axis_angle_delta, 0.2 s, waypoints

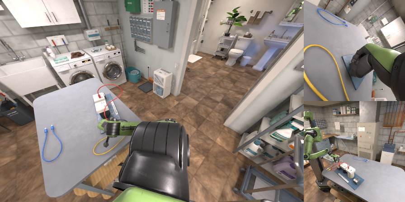R 435 -366 81, 11 -31 -94, 96 -20 18, 25, tips 15 27 125, 24 67 125, 7 67 125, -10 40 66. Base. Head -77 44. Camera 68 -81 696, 16 -70 -69, -98 -22 0

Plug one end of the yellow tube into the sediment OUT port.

position: 0.0 0.0 0.0; rotation: -0.52 -0.46 0.72 0.5; thumb: 0.0 0.1 0.0; index: 0.0 0.1 0.0; middle: 0.0 0.1 0.0; ring: 0.0 0.1 0.0
base: 0.0 0.0 -5.9
head: 0.3 0.0
